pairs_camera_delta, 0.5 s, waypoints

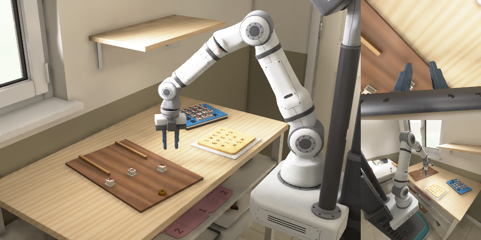R -36 95 1688, 0 92 40, 99 -6 13, 31. Base. Camera 834, 0 -92 -40

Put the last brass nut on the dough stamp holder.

position x=-16 y=+76 z=-156 rotation rx=+0.3 ry=-31.9 rz=-13.9
